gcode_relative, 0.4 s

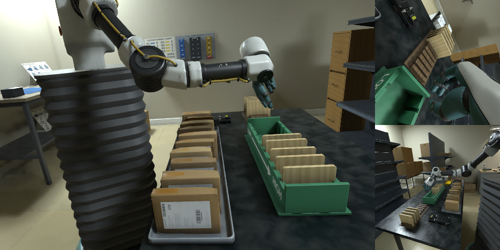R 530 -392 881, 40 -17 -90, 42 91 2, 15, tips 15 32 124, 24 61 125, 7 62 125, -10 40 66, -22 39 59. Base. Camera -19 -1054 1093, 32 89 -31, 93 -36 -9

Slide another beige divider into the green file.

G91 G1 X45.8 Y82.8 Z-0.3 A-0.3 B0.9 C-0.6 S14.6
